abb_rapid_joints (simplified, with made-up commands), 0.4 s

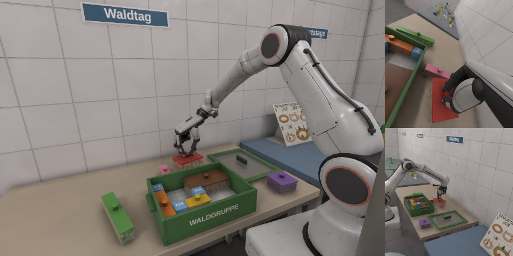R joints -7 32 88 26 65 -113, 657 209 969, -1 0 -100, 20 98 0, 10, tips 22 49 176, 34 80 178, 9 81 178, -14 60 80, -31 60 72. Torso joints 536. Base. Camera -151 418 1329, 92 -27 -27, -29 -96 -3
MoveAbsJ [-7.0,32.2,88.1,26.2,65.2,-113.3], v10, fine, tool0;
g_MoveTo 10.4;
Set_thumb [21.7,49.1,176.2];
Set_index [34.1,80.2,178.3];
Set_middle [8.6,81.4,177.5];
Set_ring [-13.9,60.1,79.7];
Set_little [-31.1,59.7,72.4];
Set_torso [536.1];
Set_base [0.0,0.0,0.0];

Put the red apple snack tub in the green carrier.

MoveAbsJ [-10.1,19.1,98.7,27.5,54.5,-93.0], v200, fine, tool0;
g_MoveTo 0.0;
Set_thumb [24.5,70.1,169.2];
Set_index [31.4,67.9,173.9];
Set_middle [8.0,72.2,173.5];
Set_ring [-14.5,60.8,79.4];
Set_little [-30.7,59.7,72.3];
Set_base [-0.1,0.0,0.0];
